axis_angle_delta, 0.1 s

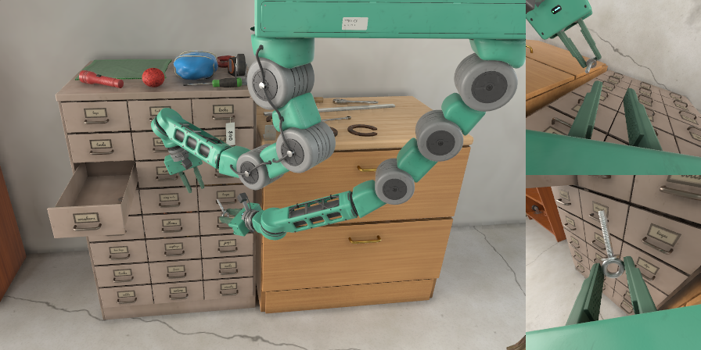R 294 395 609, 68 67 -30, 73 -60 32, 30. L 284 484 716, -1 -32 -95, -10 94 -31, 33. Base. Camera -991 304 1416, 89 -3 -45, -2 -100 1

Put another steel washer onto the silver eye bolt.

right position: -0.1 0.0 0.1; rotation: 0.87 -0.49 0.02 0.5; gripper: 2.0
left position: -1.1 5.6 2.1; rotation: 1.00 -0.07 0.01 4.3
